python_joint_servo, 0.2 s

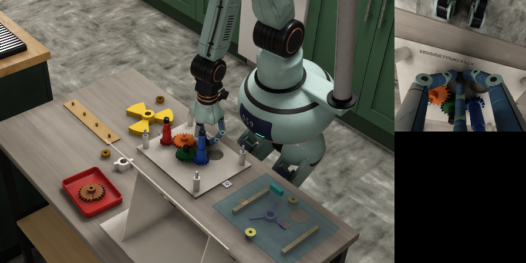R joints -7 10 140 -4 20 -64, 277 40 15, -1 0 -100, 26 97 0, 12, tips 0 -15 145, 12 7 145, -12 7 145. Torso joints 165. Base. Camera 1171 1030 1115, -51 -59 -63, -77 64 2
arm.servo_j([-0.129, 0.171, 2.439, -0.064, 0.347, -1.125])
arm.gripper.move(0.012)
arm.move_thumb(0.000, -0.015, 0.145)
arm.move_index(0.012, 0.007, 0.145)
arm.move_middle(-0.012, 0.007, 0.145)
torso.move(0.165)
base.move(0.000, 0.000, 0.000)

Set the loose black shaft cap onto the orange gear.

arm.servo_j([-0.127, 0.161, 2.437, -0.061, 0.360, -1.126])
arm.gripper.move(0.000)
arm.move_thumb(0.000, -0.009, 0.143)
arm.move_index(0.005, 0.003, 0.141)
arm.move_middle(-0.004, 0.002, 0.141)
